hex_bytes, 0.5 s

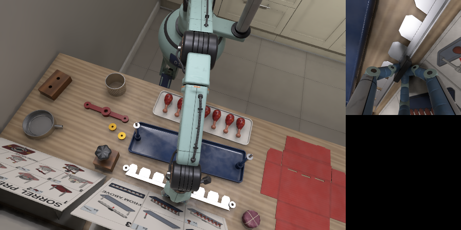R 88 889 149, 0 100 0, -31 0 -95, 6, tips 0 -16 145, 5 7 141, -5 7 141. Base. Camera 910, 8 89 45, 100 -9 0

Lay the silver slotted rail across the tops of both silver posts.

7FC7F673C800800800D43800800800800800800800800800800800800
